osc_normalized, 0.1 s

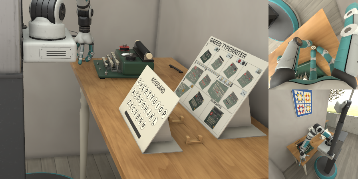R 278 452 14, 0 0 -100, 100 0 0, 21, tips 0 -18 145, 107 -35 134, 11 16 145, -11 15 145, -108 -35 134. Base. Camera -42 -1616 580, 27 91 -33, 96 -26 7

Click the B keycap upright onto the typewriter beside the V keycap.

[0.003, 0.000, -0.004, 0.000, 0.000, 0.006, 0.75, 0.000, 0.000, 0.000, -0.016, 0.005, 0.014, 0.000, 0.000, 0.000, 0.000, 0.000, 0.000, 0.000, 0.000, 0.000, 0.000, 0.000, 0.000]
